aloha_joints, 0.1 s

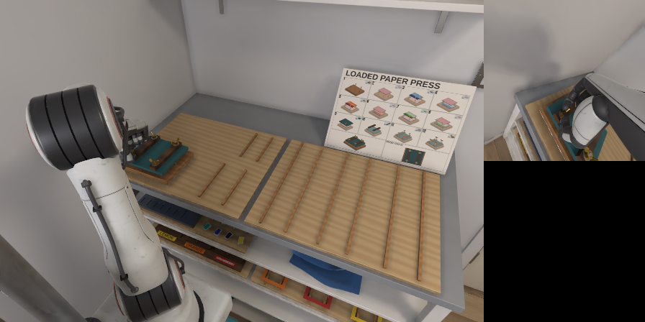R joints -51 3 120 -39 26 39, 440 423 81, 3 3 -100, 85 52 4, 3, tips 18 48 154, 26 80 157, 9 64 89, -14 61 79, -31 59 72. Torso joints 444. Base. Camera -102 -316 742, 66 36 -66, 44 -90 -5
[-0.882, 0.047, 2.097, -0.676, 0.447, 0.686, 0.02, 0.018, 0.048, 0.154, 0.026, 0.080, 0.157, 0.009, 0.064, 0.089, -0.014, 0.061, 0.079, -0.031, 0.059, 0.072, 0.444, 0.000, 0.000, 0.000]

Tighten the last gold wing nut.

[-0.889, 0.049, 2.091, -0.704, 0.469, 0.713, 0.00, 0.029, 0.059, 0.150, 0.027, 0.072, 0.152, 0.009, 0.064, 0.089, -0.014, 0.061, 0.079, -0.030, 0.059, 0.072, 0.444, 0.000, 0.000, 0.001]
